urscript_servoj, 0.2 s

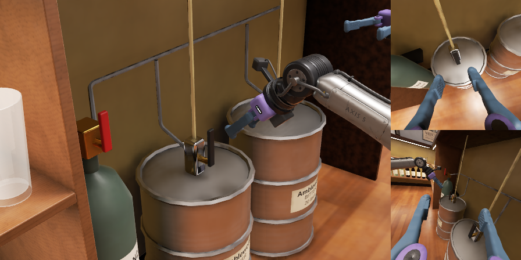R joints 0 13 -5 107 -91 61 -66, 460 -94 715, 38 92 -7, 92 -39 -6, 100. L joints -1 25 1 108 24 -61 2, 522 362 606, 70 -5 -71, -8 -100 0, 50. Torso joints 47. Camera 0 1127 1078, 58 -67 -46, -77 -64 -3
servoj([-0.0004, 0.2198, -0.0891, 1.8713, -1.5830, 1.0679, -1.1532]) # right
rq_move(0) # right
servoj([-0.0222, 0.4385, 0.0245, 1.8876, 0.4259, -1.0662, 0.0399]) # left
rq_move(127) # left
set_torso([0.047])

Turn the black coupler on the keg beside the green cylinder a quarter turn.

halt
